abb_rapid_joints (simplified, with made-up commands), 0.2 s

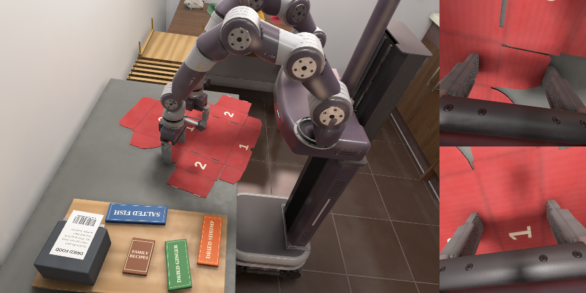R joints -24 42 20 90 0 27 -49, 440 -16 895, 0 0 -100, -96 29 0, 94. L joints -5 43 21 88 4 29 -15, 481 146 894, -1 -3 -100, 29 96 -3, 94. Torso joints 761. Base. Camera 376 849 1636, -5 -71 -71, -99 -5 11
T_ROB_R: MoveAbsJ [-24.4,42.4,20.4,90.2,-0.2,27.2,-48.5], v10, fine, tool0;
T_ROB_R: g_MoveTo 93.7;
T_ROB_L: MoveAbsJ [-5.0,42.9,21.0,87.6,3.5,29.0,-14.8], v10, fine, tool0;
T_ROB_L: g_MoveTo 94.0;
Set_torso [760.7];
Set_base [0.0,0.0,0.0];

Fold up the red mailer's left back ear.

T_ROB_R: MoveAbsJ [-24.4,43.4,20.7,89.7,-0.3,26.6,-48.5], v20, fine, tool0;
T_ROB_R: g_MoveTo 94.0;
T_ROB_L: MoveAbsJ [-4.9,43.4,20.9,87.2,5.1,29.5,-16.5], v20, fine, tool0;
Set_torso [759.8];
Set_base [-0.2,-0.2,0.0];
